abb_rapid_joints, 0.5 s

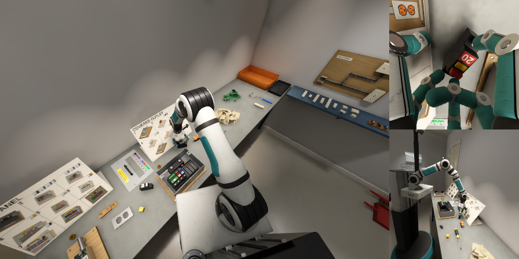R joints -16 52 95 0 33 -146, 599 152 67, 0 0 -100, -95 31 0, 54, tips 0 -61 147, 51 -17 147, -12 -17 93, -14 19 147, -22 -7 147. Torso joints 830. Base. Camera 18 170 921, 62 -15 -77, -23 -97 0
MoveAbsJ [-15.6,51.6,94.9,0.0,33.3,-146.4], vmax, fine, tool0;
g_MoveTo 54.2;
Set_thumb [0.0,-61.2,146.7];
Set_index [51.1,-16.9,146.5];
Set_middle [-12.0,-16.7,93.4];
Set_ring [-13.7,19.1,146.7];
Set_little [-22.5,-7.1,147.0];
Set_torso [829.7];
Set_base [0.0,0.0,0.0];

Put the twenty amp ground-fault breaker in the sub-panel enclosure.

g_MoveTo 47.9;
Set_thumb [0.0,-61.4,146.5];
Set_index [34.9,-11.3,146.4];
Set_middle [-12.3,-16.9,93.8];
Set_ring [-8.0,11.4,146.9];
Set_little [-12.9,-4.0,147.2];
Set_base [0.0,0.1,0.0];
